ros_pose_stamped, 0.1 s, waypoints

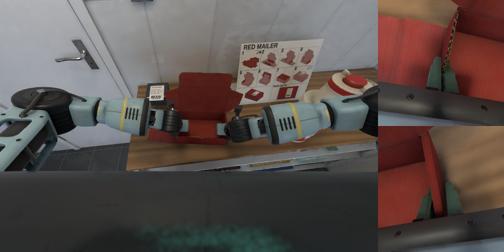R 479 -174 21, 54 -2 -84, -4 -100 0, 17. L 489 56 18, 45 -2 -89, -5 -100 0, 2. Base. Head 0 57. Camera 153 0 554, 54 0 -84, 0 -100 0
right_pose: {position: {x: 0.4790, y: -0.1736, z: 0.0213}, orientation: {x: 0.960, y: -0.020, z: 0.280, w: 0.007}}
right_gripper: {position: 0.0171}
left_pose: {position: {x: 0.4892, y: 0.0561, z: 0.0183}, orientation: {x: 0.972, y: -0.027, z: 0.233, w: 0.005}}
left_gripper: {position: 0.0025}
base: {forward: 0.0000, left: 0.0000, turn_left: 0.000}
head: {pan: 0.001, tilt: 1.000}

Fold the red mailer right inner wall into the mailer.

right_pose: {position: {x: 0.4813, y: -0.1713, z: 0.0333}, orientation: {x: 0.956, y: -0.017, z: 0.294, w: 0.009}}
right_gripper: {position: 0.0201}
left_pose: {position: {x: 0.4885, y: 0.0580, z: 0.0077}, orientation: {x: 0.974, y: -0.028, z: 0.225, w: 0.004}}
left_gripper: {position: 0.0000}
base: {forward: 0.0002, left: 0.0003, turn_left: -0.001}
head: {pan: -0.002, tilt: 0.999}
